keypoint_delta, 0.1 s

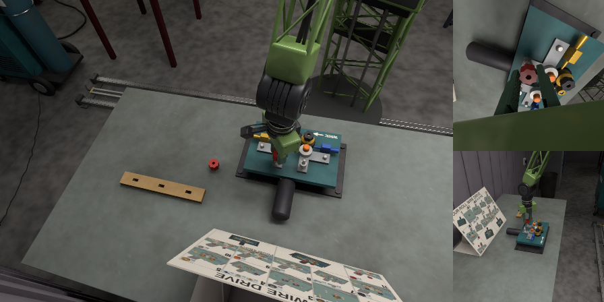R 70 700 421, 0 100 0, -34 0 94, 30. Base. Camera 1648, -8 84 54, 100 10 0

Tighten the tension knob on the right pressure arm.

R500500500483500508517500492 B500500500
